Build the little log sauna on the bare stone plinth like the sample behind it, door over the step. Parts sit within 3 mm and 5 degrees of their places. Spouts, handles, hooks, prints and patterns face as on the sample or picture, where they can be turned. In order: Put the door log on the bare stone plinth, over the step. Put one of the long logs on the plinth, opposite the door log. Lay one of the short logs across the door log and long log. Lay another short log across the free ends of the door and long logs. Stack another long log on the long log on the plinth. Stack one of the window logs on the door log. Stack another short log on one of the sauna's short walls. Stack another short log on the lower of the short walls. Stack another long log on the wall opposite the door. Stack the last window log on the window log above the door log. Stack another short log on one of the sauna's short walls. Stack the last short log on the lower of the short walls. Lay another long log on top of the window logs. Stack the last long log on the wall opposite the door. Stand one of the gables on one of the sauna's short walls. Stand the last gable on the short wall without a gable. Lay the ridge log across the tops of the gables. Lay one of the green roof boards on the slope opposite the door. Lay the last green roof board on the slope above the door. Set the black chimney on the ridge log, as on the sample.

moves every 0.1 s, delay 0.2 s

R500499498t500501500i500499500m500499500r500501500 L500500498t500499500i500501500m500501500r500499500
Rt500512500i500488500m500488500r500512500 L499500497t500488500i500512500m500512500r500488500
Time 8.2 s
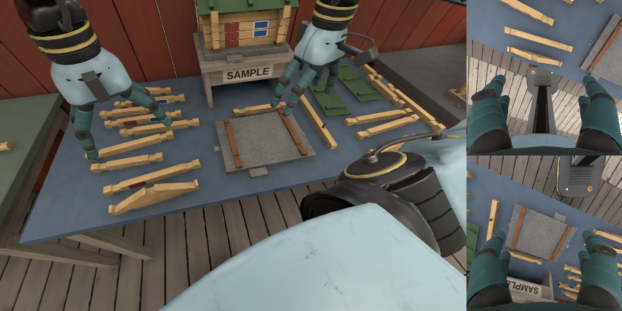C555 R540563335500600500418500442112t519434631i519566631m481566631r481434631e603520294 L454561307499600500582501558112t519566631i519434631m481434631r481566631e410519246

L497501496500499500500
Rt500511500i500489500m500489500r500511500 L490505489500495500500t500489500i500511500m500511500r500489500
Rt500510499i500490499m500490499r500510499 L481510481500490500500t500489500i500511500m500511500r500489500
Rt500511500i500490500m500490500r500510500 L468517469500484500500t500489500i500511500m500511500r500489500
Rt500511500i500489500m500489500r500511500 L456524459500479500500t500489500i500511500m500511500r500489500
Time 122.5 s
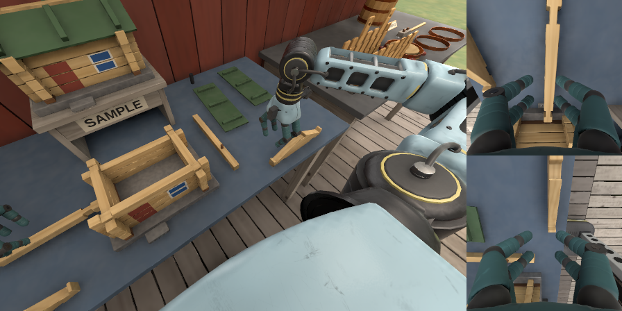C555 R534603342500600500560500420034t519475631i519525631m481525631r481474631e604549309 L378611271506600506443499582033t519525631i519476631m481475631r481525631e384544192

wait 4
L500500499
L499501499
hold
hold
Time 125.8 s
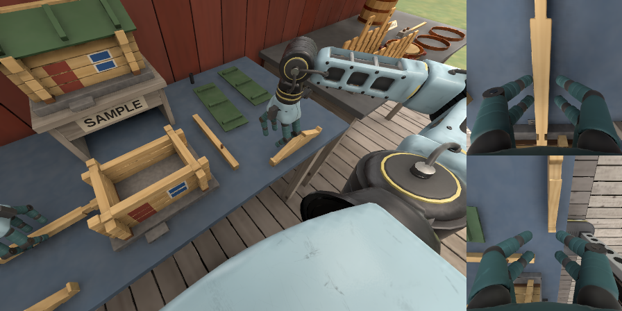C555 R534602342500600500560500420034t519475631i519525631m481525631r481474631e604549309 L374625277507600505443500582034t519525631i519475631m481475631r481525631e383547202

L495483504
L497480501
L498479500
L499485499
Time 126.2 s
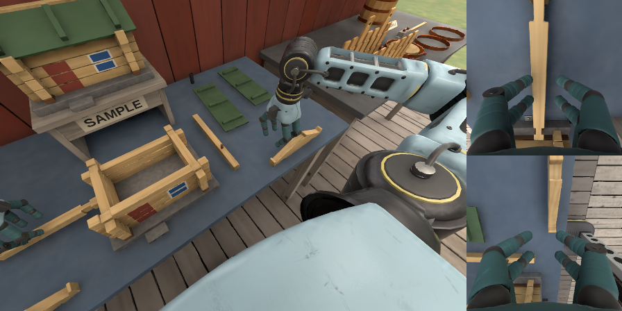C555 R534602342500600500560500420034t519475631i519525631m481525631r481474631e604549309 L372621279507600505443500582034t519525631i519475631m481475631r481525631e383546203

L500491499
hold
hold
hold
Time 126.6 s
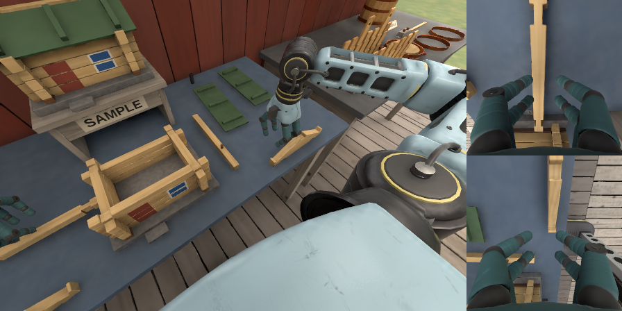C555 R534602342500600500560500420034t519475631i519525631m481525631r481474631e604549309 L372616279507600505443500582034t519525631i519475631m481475631r481525631e383545203

L501500498500501500500
L502501497500502501500
L505503493
L508506489
L511508486
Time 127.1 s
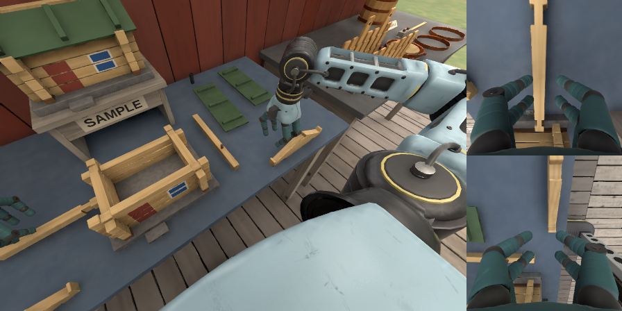C555 R534602342500600500560500420034t519475631i519525631m481525631r481474631e604549309 L372616279507600505444500583034t519525631i519475631m481475631r481525631e383545202

L511511485
L509512488
L506513492
L504511496
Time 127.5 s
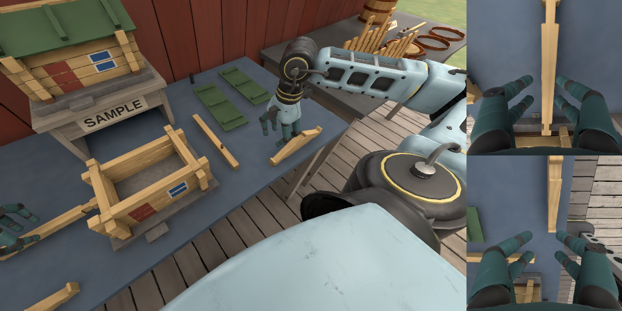C555 R534602342500600500560500420034t519475631i519525631m481525631r481474631e604549309 L375619275506600505445499583034t519525631i519475631m481475631r481525631e383545199

L503510498
hold
L501504499
L501504499499500499500
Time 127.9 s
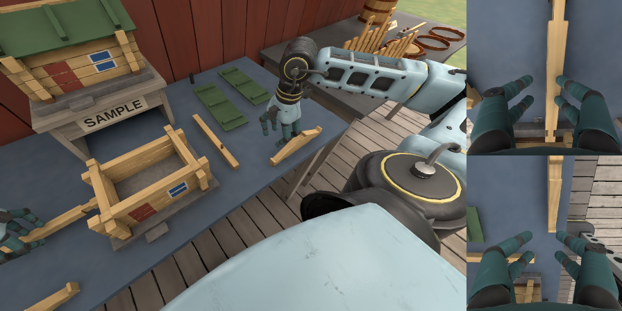C555 R534602342500600500560500420034t519475631i519525631m481525631r481474631e604549309 L376622274506600505445499583034t519525631i519475631m481475631r481525631e383547198

hold
hold
hold
L500504499
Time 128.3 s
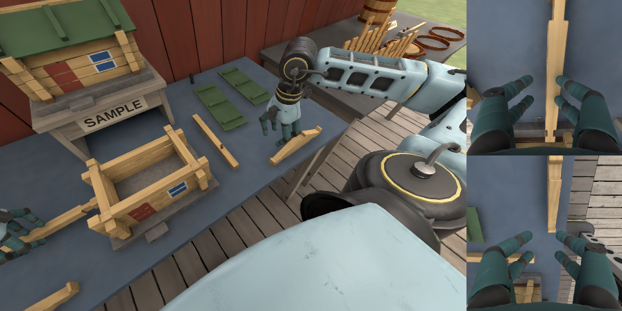C555 R534603342500600500560500420034t519475631i519525631m481525631r481474631e603549310 L376623274506600505445499583034t519525631i519475631m481475631r481525631e383547198

L500504500
L499504501
L498503503
L497503504
L496503505t500501500
L497504505
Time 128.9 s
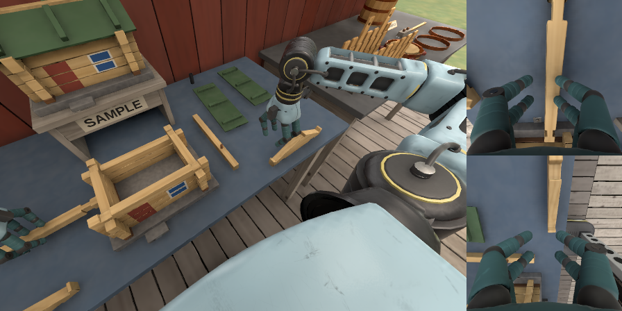C555 R534602342500600500560500420034t519475631i519525631m481525631r481474631e603549310 L375623274506600505445499583033t519523631i519475631m481475631r481523631e382547199

L497504504t500501500
Lr500501500
hold
hold
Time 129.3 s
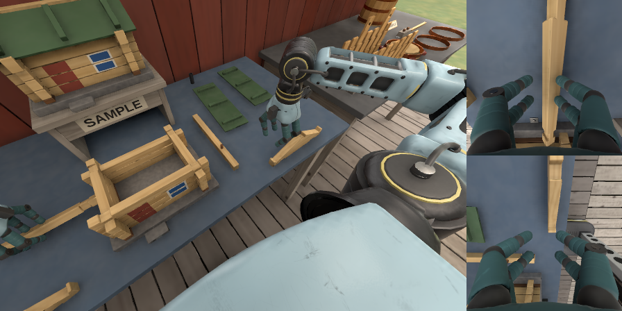C555 R534602342500600500560500420034t519475631i519525631m481525631r481474631e603549309 L374623276507600505445500583034t519525631i519475631m481475631r481525631e383547201

L499502501
L499503502r500500501
L498504504t500500501
L498504504
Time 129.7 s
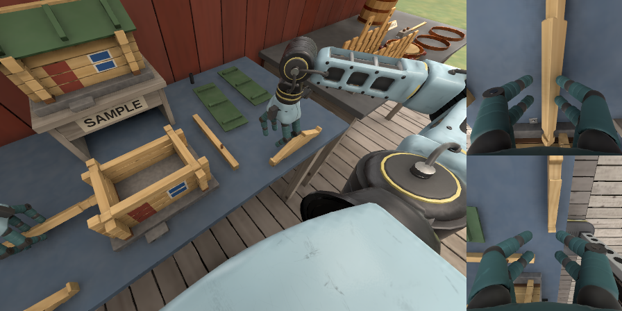C555 R534602342500600500560500420034t519475631i519525631m481525631r481474631e603549309 L374623277507600505445500583034t519525631i519475631m481475631r481525631e383547201

L497504504
L497504504
L497503505r500499500
L497503505t500500499
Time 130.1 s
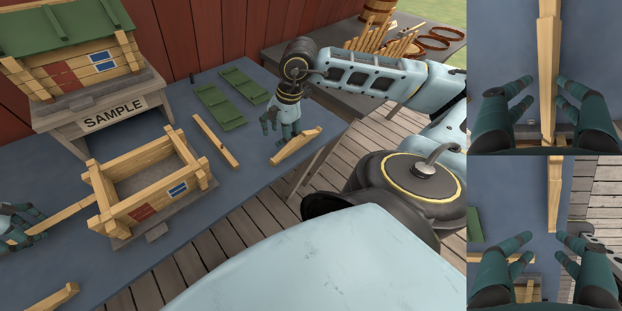C555 R534602342500600500560500420034t519475631i519525631m481525631r481474631e604549309 L373624278507600504445500583034t519525632i519475631m481475631r481526632e383547203

L496502506r500499499
L496500506
L496497505
L497496503
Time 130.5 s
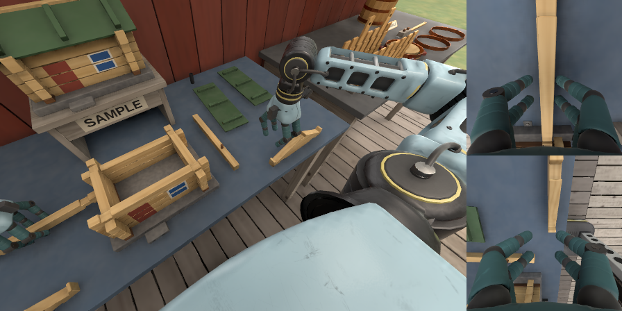C555 R534602342500600500560500420034t519475631i519525631m481525631r481474631e604549309 L372626280507600504445500583034t519525631i519475631m481475631r481525632e383548206

L498496501
hold
hold
hold
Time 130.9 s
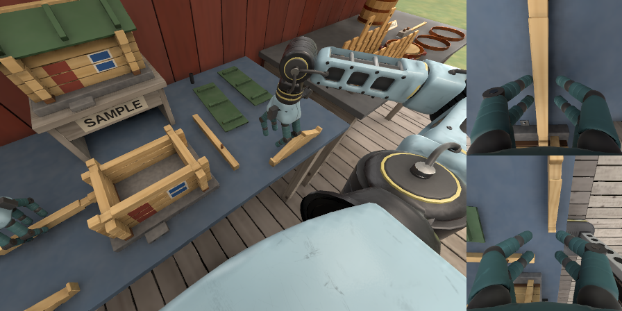C555 R534602342500600500560500420034t519475631i519525631m481525631r481474631e604549309 L371625281507600504445500583034t519525631i519475631m481475631r481525631e383548207

L500500498
L500501495
L496502491501498500500
L493502488e499499493
L488502486501497500500e499498493
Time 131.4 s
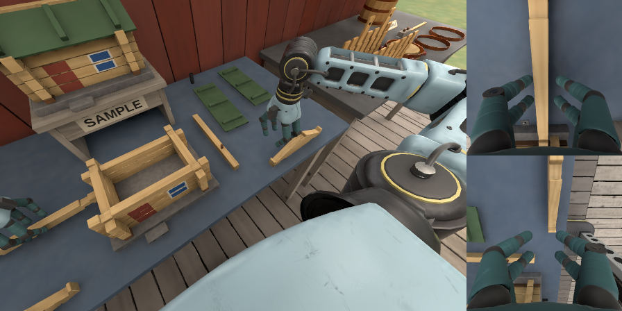C555 R534602342500600500560500420034t519475631i519525631m481525631r481474631e604549309 L371625281507600504445500583034t519525631i519475631m481475631r481525631e383548207

L485502486e500498492
L483502487
L485501488
L488500491
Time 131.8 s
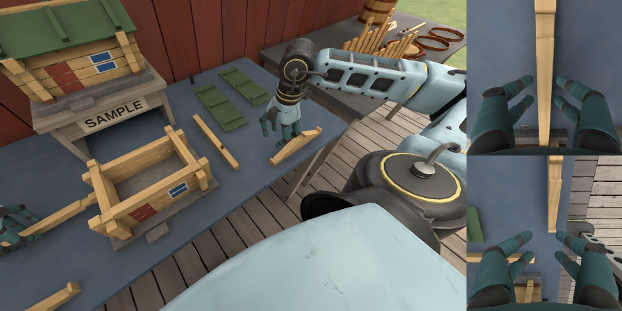C555 R534603342500600500560500420034t519475631i519525631m481525631r481474631e604549309 L367626277507600505442500582034t519525631i519475631m481475631r481525631e383548204

L493500493
L496500496
hold
hold
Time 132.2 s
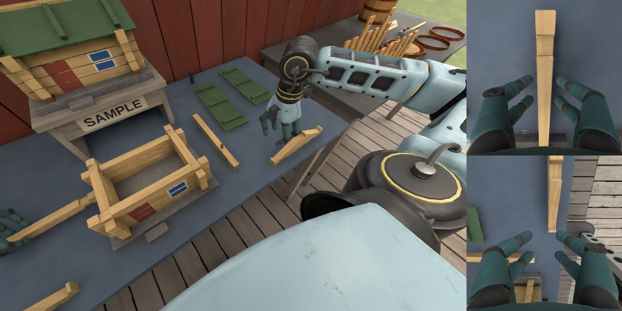C555 R534602342500600500560500420034t519475631i519525631m481525631r481474631e604549309 L363626274507600505442500582034t519525631i519475631m481475631r481525631e383547202

hold
L501500499t500495500i500506500m500506500r500495500
L501501499t500497500i500505499m500504499r500496499
Lt500488496i500520493m500519494r500481494
Lt500496500i500505500m500504500r500496500
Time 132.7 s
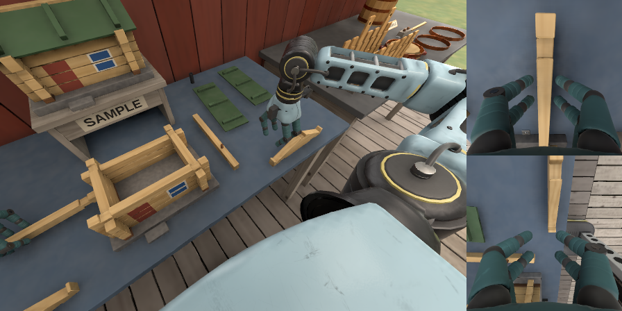C555 R534602342500600500560500420034t519475631i519525631m481525631r481474631e604549309 L363626274507600505442500582030t519523631i519477631m481477631r481523631e383547202

Lt500497501i500503501m500502501r500501501
Lt500494499i500510497m500510497r500490497
Lt500482492i500528485m500528486r500472486
L500499500t500473484i500540472m500540473r500460473
R502500500 L500495499r500461474
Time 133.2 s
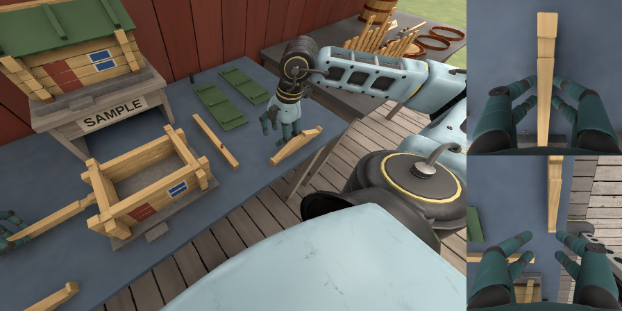C555 R534602342500600500560500420034t519475631i519525631m481525631r481474631e604549309 L363626274507600505442500582019t519518631i519484631m481483630r481518630e383547202

R506500502 L500487499t500475486r500462475
R516502506 L499471498
R527503512 L498455498t500476487
R540505518500499500500 L500441500
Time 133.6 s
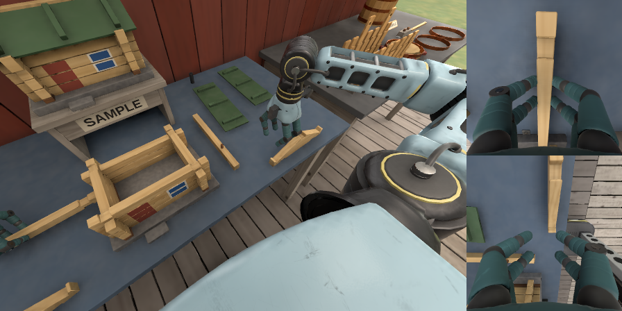C555 R535602342500600500560500420034t519475631i519525631m481525631r481474631e604549309 L363625274507600505442500582015t519516629i519485630m481484630r481516629e383547201

R549506523 L506437503
R552507524 L518445514499500500500
R549508523 L531456525499500501500
R538512517 L545468538498500501500e504481531
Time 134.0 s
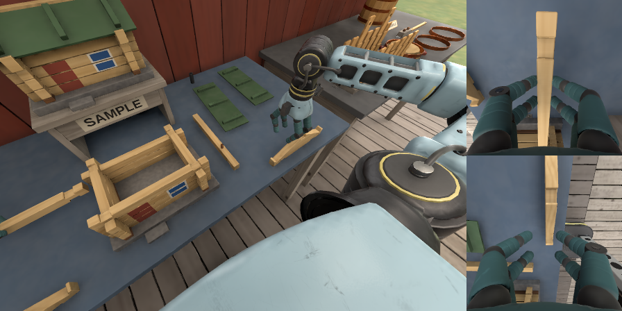C555 R545604347500600500560500420034t519475631i519525631m481525631r481474631e608548303 L363609274506600506442499582015t519516629i519485630m481484630r481516629e383543199

R526516512 L555475547498500501500
R515516506 L562478553498500501500
R507513503 L565480555499500501500
R503508500 L566480555499499502500
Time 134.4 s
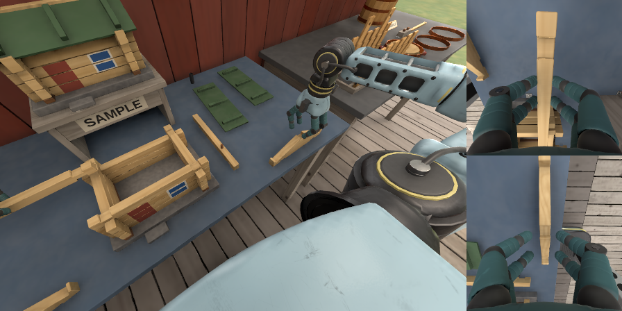C555 R558608354500600499561500420034t519475631i519525631m481525631r481474631e610546298 L374597284505600504442500582015t519516629i519485630m481484630r481516629e384538207

L566481554
L566480554499499501500
L564482552499500501500t500476488i500539472m500539473r500463477e536489559
L557490547500500501500e537492553
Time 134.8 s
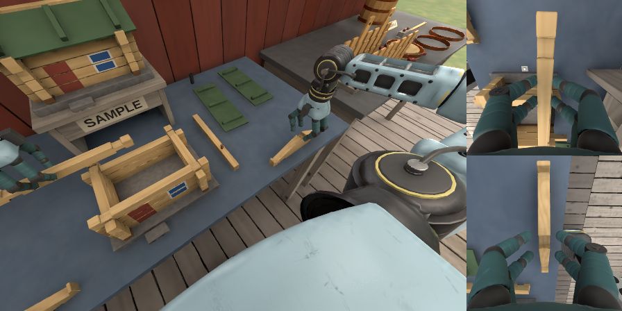C555 R560611355500600500561500420034t519475631i519525631m481525631r481474631e610546297 L395591302503600502442500581015t519516629i519485630m481484630r481516629e389533224

L547501538500500501500
L532516526
L519527515
L508527506
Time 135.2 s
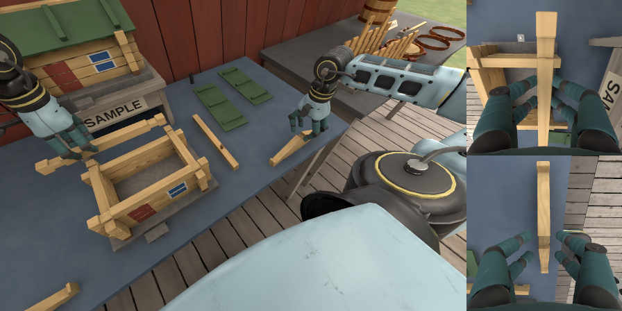C555 R560612354500600500561500420034t519475631i519525631m481525631r481474631e610546297 L414587318501600500441501581015t519516629i519485630m481485630r481516630e400530242

L503521501501500500500
L501511499
hold
hold
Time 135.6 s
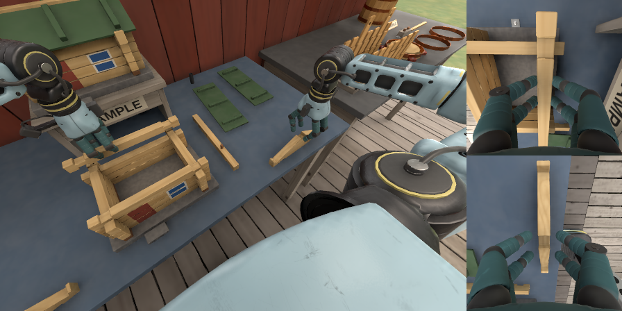C555 R560611354500600500561500420034t519475631i519525631m481525631r481474631e610546297 L418595322501600500441501581015t519516629i519485630m481485630r481516630e403534247

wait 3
R499499498
R498499498 L499499498
hold
R498499498
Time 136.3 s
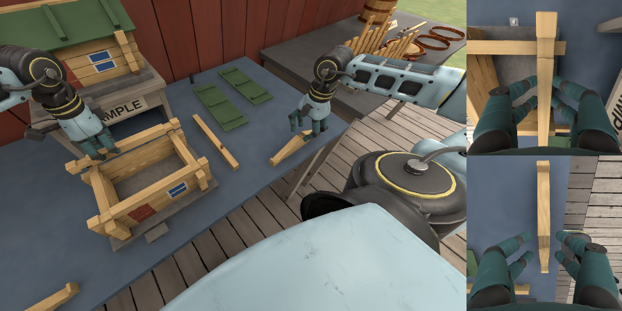C555 R560611354500600500561500420034t519475631i519525631m481525631r481474631e610546297 L419596322501600500441500581015t519516629i519485630m481485630r481516630e403534247

hold
hold
hold
R500501499 L500502498
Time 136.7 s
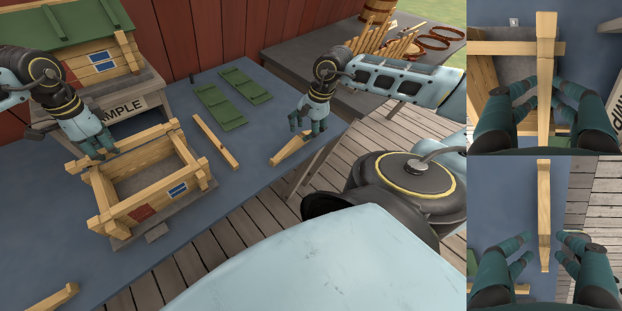C555 R559611354500600500561500420034t519475631i519525631m481525631r481474631e610546297 L418596322501600500441500581015t519516629i519485630m481485630r481516630e403534247

R500504499 L501506499
R501509499500499500500 L501510499500499500500
R501513499 L502512499
R501516499 L501512499i500539471m500539472r500463477
R500516498501500500500 L501510498
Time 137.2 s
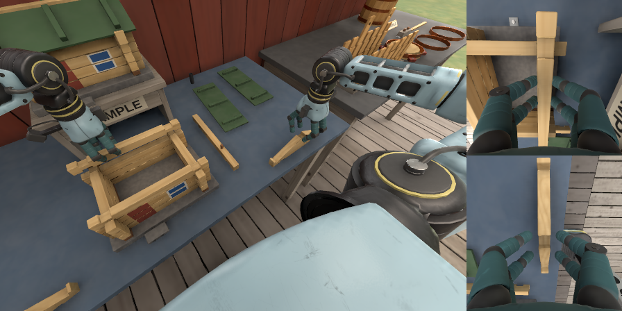C555 R559613354500600500561500421034t519475631i519525631m481525631r481474631e610546298 L419598322501600500441500581015t519516629i519485630m481485630r481516630e403535247

R500513498 L500509498
R500509498 L500507498
R500505499 L500505499
L500503499
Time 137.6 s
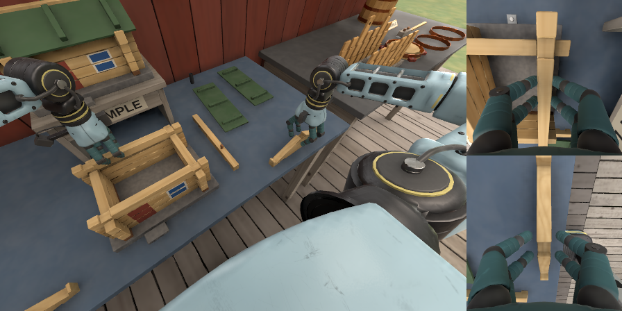C555 R559618354500600500561500421034t519475631i519525631m481525631r481474631e609546298 L419602322501600500441500581015t519516629i519485630m481485630r481516630e403536247

hold
hold
hold
Rt500511500i500489500m500489500r500511500 Lt500487495i500522489m500522489r500480491
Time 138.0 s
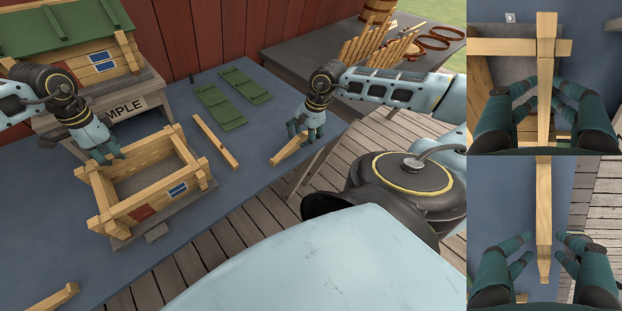C555 R559619354500600500561500421034t519475631i519525631m481525631r481474631e609546299 L419603323501600500441500581015t519516629i519485630m481485630r481516630e403537248

R499500499t500506499i500489498m500489497r500512497 Lt500499500i500499500m500499500r500499500
Rt500503500i500497500m500496500r500504500 Lt500502500i500498500m500498500r500502500
Rt500504500i500496500m500496500r500505500 Lt500504500i500496500m500496500r500504500
Rt500508498i500487496m500487496r500514496 Lt500504500i500497500m500497500r500504500
Rt500520491i500470485m500470485r500530484 Li500497500m500497500
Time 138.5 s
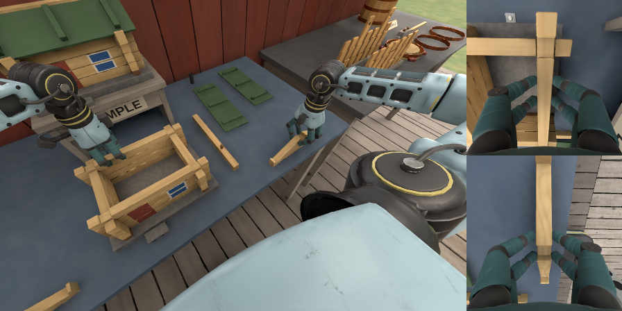C555 R559620354500600500561500421022t519481630i519518630m481518630r481482631e609546299 L419603323501600500441500581020t519519630i519483630m481482630r481518630e403537248

Rt500528484i500459472m500459472r500541471 Li500495500m500496500r500503500
L500498498t500502501i500495501m500496501r500503501
R500495498t500525486m500460472 L500495498t500503501m500496501r500503501
R500488498i500460472 L499489497t500503501i500497501m500497501r500503501
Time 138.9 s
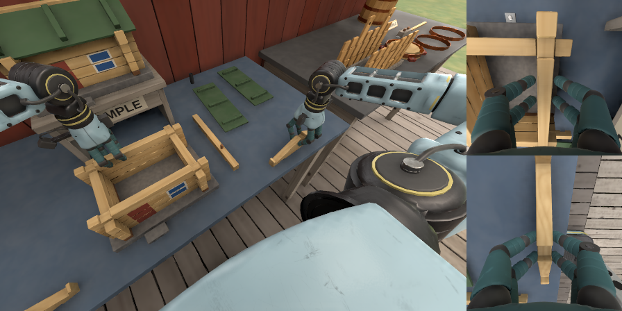C555 R559620354500600500561500421015t519485629i519516630m481516630r481485630e609546299 L419603323501600500441500581027t519522630i519479630m481478630r481522630e403537248

R498473498500501500500e502503497 L498479494
R494457497500503500500 L496471488500499500500
R484443495500508500500 L492474474i500499500m500499500
R471436491500513500500 L486483460500498500500
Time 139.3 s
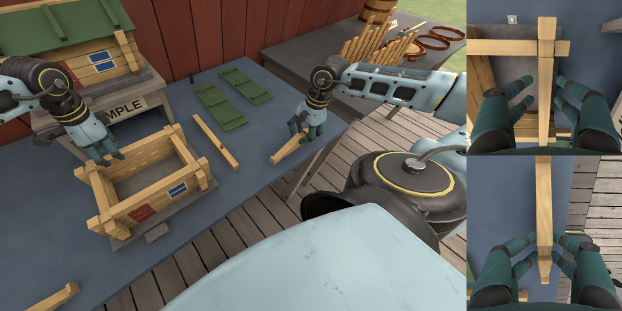C555 R559615354500600500561500421015t519485629i519516630m481516630r481485630e610546298 L419599322501600501441500581034t519525631i519475631m481475631r481525631e402536247

R454441488500521500500 L480495444
R439452484500528500500 L476504433500498500500
R428467482499534500500 L474509425499498500500
R422477480499537500500 L474511422499497500500
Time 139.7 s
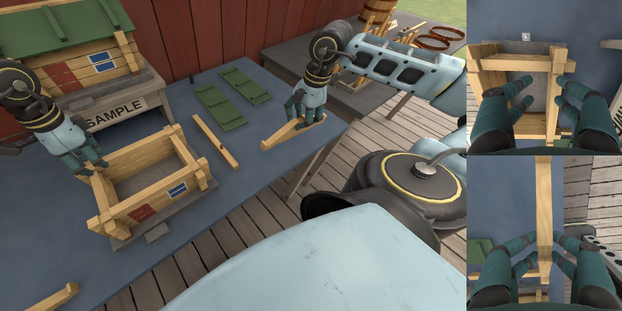C555 R549597352500600501548501412015t519485629i519516630m481516630r481485630e608547300 L414594310500600501439499579034t519525631i519475631m481475631r481525631e396532237

R420483479499539500500 L474511421
R420485479500539500500 L474512420499497499500e485511422
R420486479500539501500e436504550 L474512420e491518418
R420487479500539501500 L474512419499498500500e499523418
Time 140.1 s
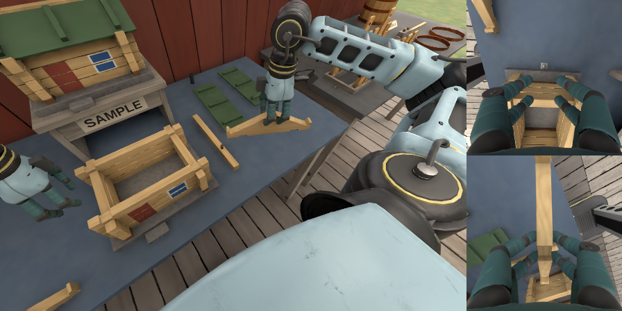C555 R525589346501600500509500400015t519485629i519516630m481516630r481485630e597550317 L406598286500600501437499578034t519525631i519475631m481475631r481525631e386533214

R420487479500539501500 L474512419498498500500
R419487479500539501500 L474512420498497500500
R420487479500539501500 L474512421
R421487479500539500500e424475513 L475512423499497500500
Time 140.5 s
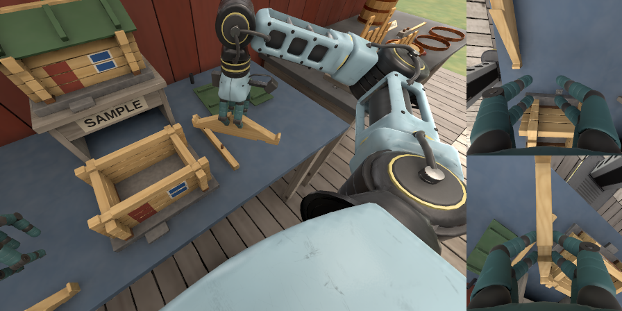C555 R500585340500600500467500406015t519485629i519516630m481516630r481485630e576551332 L398601261500600501435499576034t519525631i519475631m481475631r481525631e385540188

R428488481501536501500e432470505 L478511428
R438490484501531501500e440471499 L481510437
R454498489501523501500 L486513452498499500500
R470506493500516501500 L491516468498499500500
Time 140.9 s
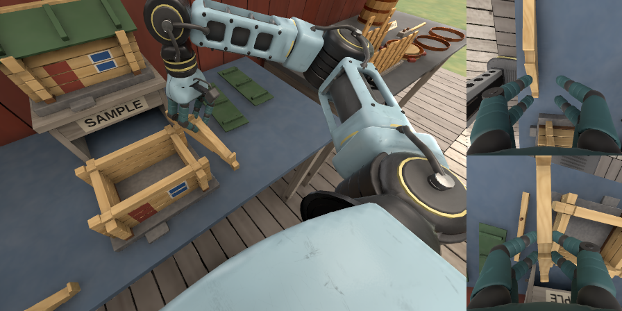C555 R475581334501600500432501427015t519485629i519516630m481516630r481485630e551545338 L390605237500600502433499574034t519525631i519475631m481475631r481525631e395554162

R484512498500509501500 L495516482
R494512500 L498514492
R499508500
Rt500524487i500459471m500459471r500539473 L501504498
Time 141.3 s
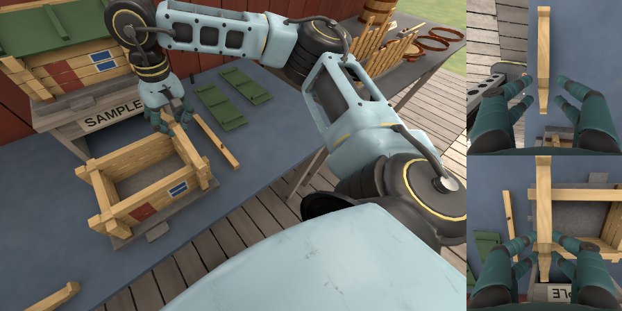C555 R465582331501600500420501440015t519485629i519516630m481516630r481485630e540542337 L387610227501600501432500573034t519525631i519475631m481475631r481525631e404561153

hold
R502500500500500501500
hold
hold
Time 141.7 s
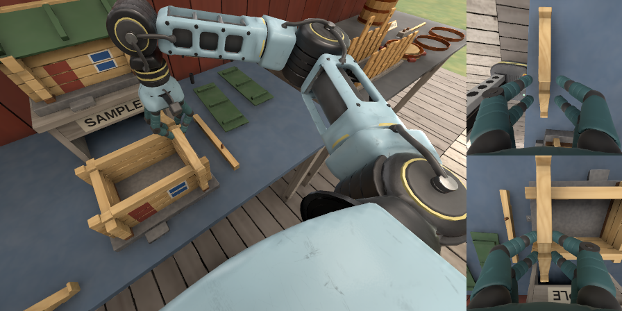C555 R464584331501600500420500441015t519485629i519516630m481516630r481485630e539542337 L386611226501600500432500573034t519525631i519475631m481475631r481525631e405561152

hold
R501499499
hold
R502499499 L502500500
L503500501
R503500500
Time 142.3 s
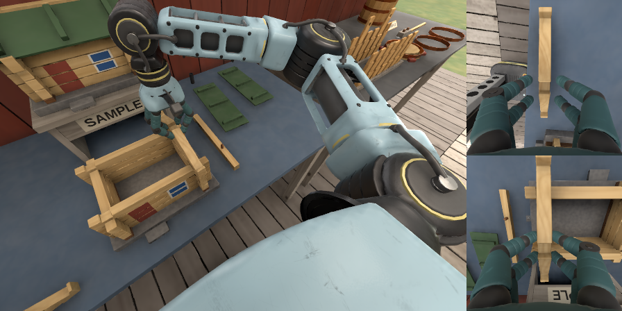C555 R464584331500600500420500441015t519485629i519516630m481516630r481485630e540543337 L386611226501600500432500573034t519525631i519475631m481475631r481525631e405561152

hold
hold
R501499500
hold
